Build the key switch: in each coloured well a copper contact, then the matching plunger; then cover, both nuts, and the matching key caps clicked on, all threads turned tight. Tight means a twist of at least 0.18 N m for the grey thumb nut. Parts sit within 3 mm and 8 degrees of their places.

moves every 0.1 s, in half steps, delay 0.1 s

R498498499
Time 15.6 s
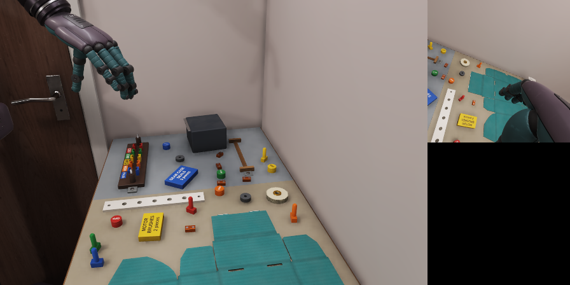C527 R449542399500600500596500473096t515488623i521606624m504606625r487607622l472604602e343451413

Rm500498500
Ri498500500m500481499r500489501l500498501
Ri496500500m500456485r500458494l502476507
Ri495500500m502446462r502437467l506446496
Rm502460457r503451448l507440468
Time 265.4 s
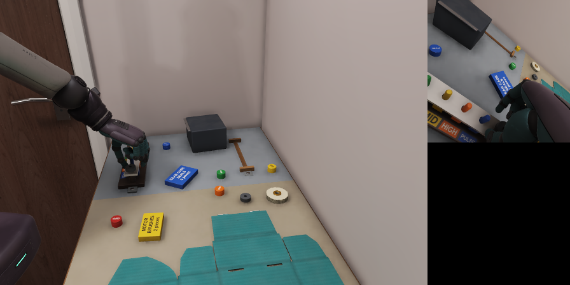C527 R445605436500600500599500513016t518525624i515569625m506543574r490540566l478539559e385494372

R497500465t497497500
R505502458
R501500452
R498500454i499493499
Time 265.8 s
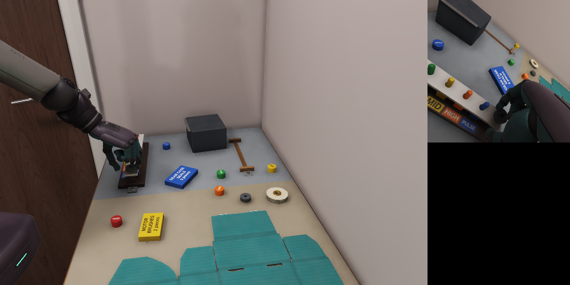C527 R442605432500600501599500513020t516524624i516575626m506543574r490540566l478539559e384493368

R526500473i500491499
R558500495i500492499
R554500513i500498500
R526500524i500501500
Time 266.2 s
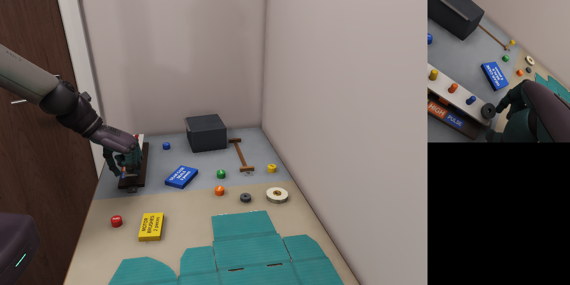C527 R444605427500600500599500513017t515524624i515569625m506543574r490540566l478539559e384493366

R500498531i500502500
R494498535i500502500
R498498541t504503500e500510533
R498498541t508506500
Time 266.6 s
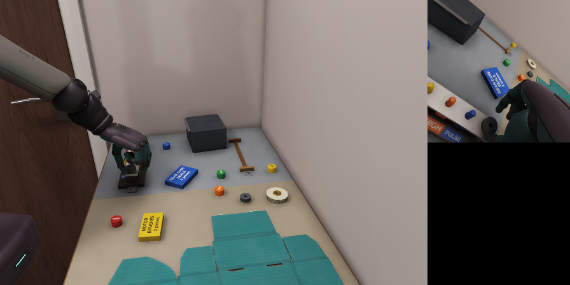C527 R449605431500600500599500513022t509519624i515569625m506543574r490540566l478539559e386494370

R471498528t509510500
R442498505t507512499
R446498483t502505500
R473498469t498499500
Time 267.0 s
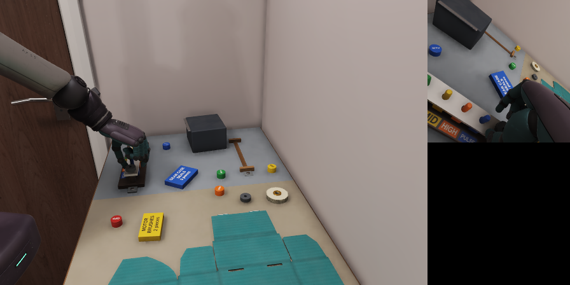C527 R445605436500600500599500513016t517525624i515570625m506543574r490540566l478539559e384494372

R499498466
R506500461
R500500453t499499500i499496500
R491500454i499493500
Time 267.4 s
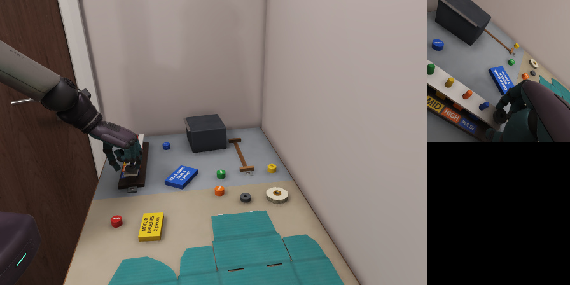C527 R442605433500600501599500513019t516525624i516574626m506543574r490540566l478539559e383493368

R489500468i500491499
R493500483i501492499
hold
Ri500499500
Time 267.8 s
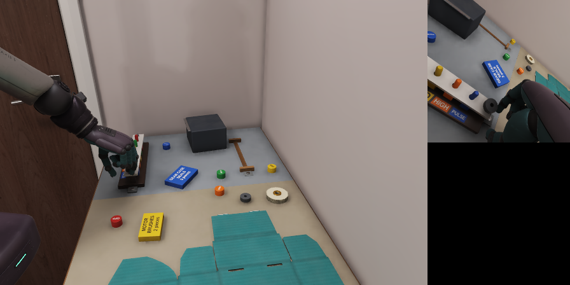C527 R441605426500600500599500513016t515524624i515568625m506543574r490540566l478539559e382492364

Ri500502500
hold
R520498501i500502500
R553498506
R563498513
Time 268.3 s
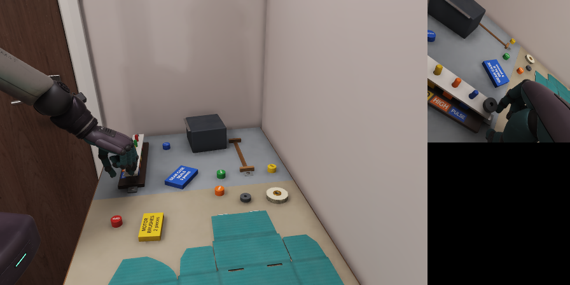C527 R442605426500600500599500513017t515524624i515569625m506543574r490540566l478539559e382492364

R541498522
R511498528
R495498533
R494498539
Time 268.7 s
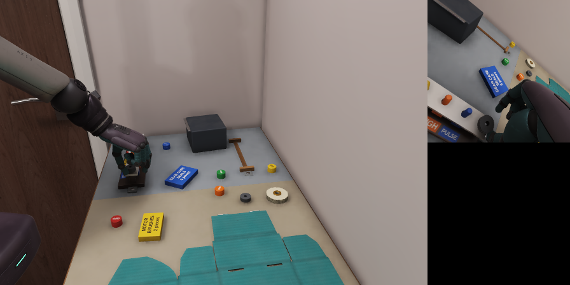C527 R449605429500600500599500513019t512522624i515570625m506543574r490540566l478539559e385493369

R501498545t506503500
R487498536t509507500
R454498518t509511499
R441500494t505510499
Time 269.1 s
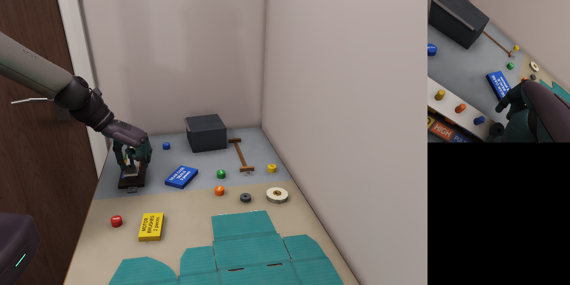C527 R448605435500600500599500513025t512516625i515570625m506543574r490540566l478539559e385495373

R458498477t500502500
R487500467t498498500
R503500461t497497500
R504500455
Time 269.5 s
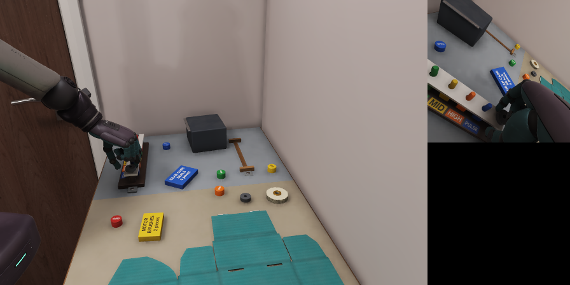C527 R441605434500600501599500513017t517526624i516572626m506543574r490540566l478539559e383494369

R495500451i499495499
R509500462i499492499
R546500482i500491499
R560500505
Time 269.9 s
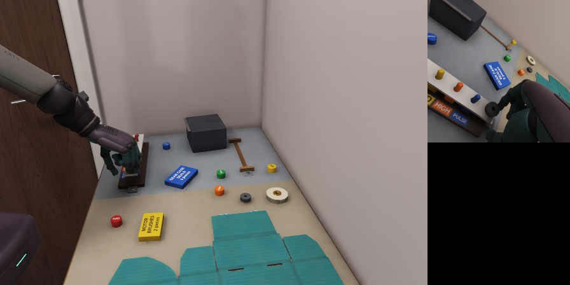C527 R442605428500600500599500513019t515524624i515572625m506543574r490540566l478539559e383492365

R540500519i500499500
R511500528i500502500
R495498533
R494498539
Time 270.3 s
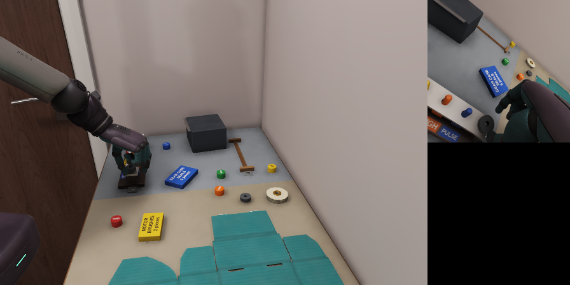C527 R449605429500600500599500513019t512522624i515568625m506543574r490540566l478539559e385493369

R501498543t506504500
R487498536t509508500
R455498516t509511500
R441498494t505510499
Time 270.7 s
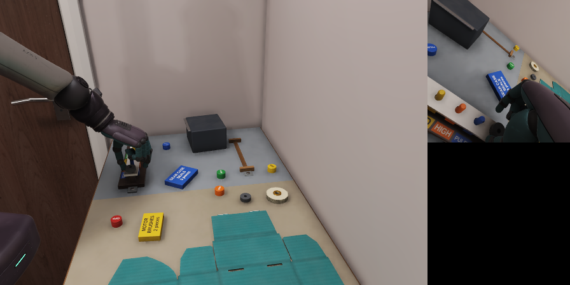C527 R448605435500600500599500513025t512516625i515570625m506543574r490540566l478539559e385495373

R458498477t499501500
R487498467t497498500
R503500461
R504502455i499497500
